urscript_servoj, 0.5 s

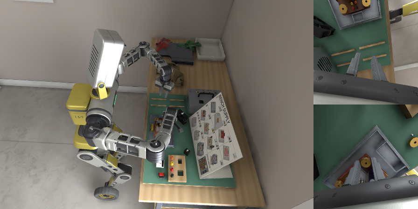R joints 96 19 -105 97 -86 76 -72, 420 -34 874, 0 0 -100, -52 -86 0, 28. L joints 94 55 -86 117 96 -96 -55, 385 210 964, -1 0 -100, -88 47 0, 28. Torso joints 374. Base. Camera 310 -742 1988, 2 64 -76, 100 3 5
servoj([1.6702, 0.3355, -1.8403, 1.6985, -1.5086, 1.3251, -1.2567]) # right
rq_move(190) # right
servoj([1.6394, 0.9617, -1.4956, 2.0471, 1.6713, -1.6717, -0.9656]) # left
rq_move(190) # left
set_torso([0.374])
set_base([0.000, 0.000, 0.0000])

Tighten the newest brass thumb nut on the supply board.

servoj([1.6894, 0.3290, -1.8661, 1.6958, -1.4886, 1.3057, -0.4411]) # right
rq_move(215) # right
servoj([1.6380, 0.9618, -1.4964, 2.0471, 1.6699, -1.6705, -0.9661]) # left
set_base([0.000, 0.000, 0.0001])
